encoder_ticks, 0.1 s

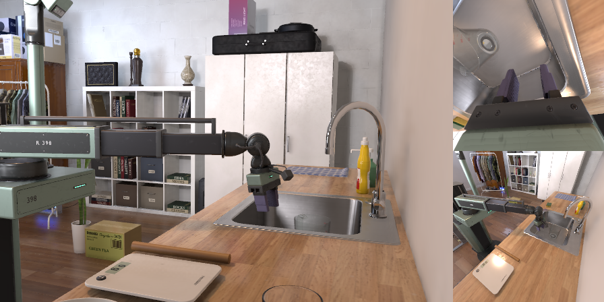R joints -16 156 156 1 -80 38, 764 212 962, 17 6 -98, -36 -93 -12, 41. Torso joints 671. Base. Camera 1034 -949 1252, -32 94 -11, 94 33 1
1861,156,156,2054,1141,2481,41,671,0,0,2048

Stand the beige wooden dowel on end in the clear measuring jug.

1890,136,136,2045,1162,2399,41,671,0,0,2048
